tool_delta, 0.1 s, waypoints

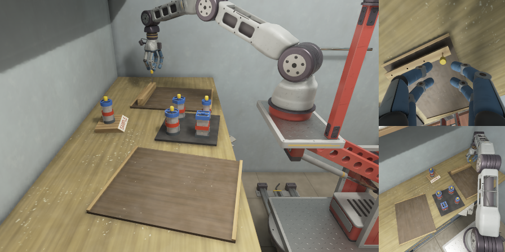R -192 385 1400, 0 100 0, 49 0 87, 35, tips 18 -26 147, 18 26 147, -18 25 146, -18 -25 147. Base. Camera 531, 0 48 88, 100 -1 0

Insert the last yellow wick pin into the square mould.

R502502500500500501501t500501499i500500500m500499500r500500500 B500499500
